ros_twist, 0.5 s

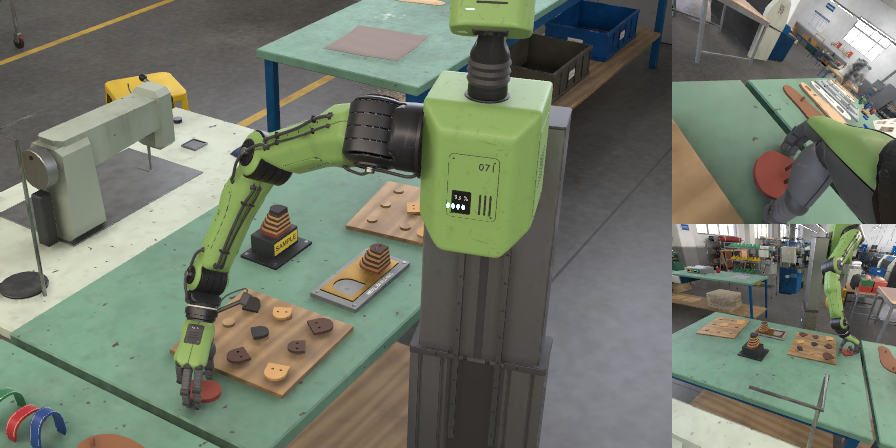R 72 -523 14, 2 -2 -100, 100 8 1, 77, tips 14 -1 124, 24 91 125, 7 92 125, -10 40 66. Base. Camera 1485 223 1283, -83 -27 -49, -30 95 -1

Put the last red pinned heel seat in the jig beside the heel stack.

twist: {linear: {x: 0.001, y: 0.000, z: 0.000}, angular: {x: 0.00, y: 0.00, z: 0.00}}
gripper: {position: 0.052}
thumb: {thumb_x: -0.001, thumb_y: 0.008, thumb_z: 0.000}
index: {index_x: 0.000, index_y: -0.012, index_z: 0.000}
middle: {middle_x: 0.000, middle_y: -0.008, middle_z: 0.000}
ring: {ring_x: 0.000, ring_y: 0.000, ring_z: 0.000}
cmd_vel: {linear: {x: 0.000, y: 0.000}, angular: {z: 0.000}}
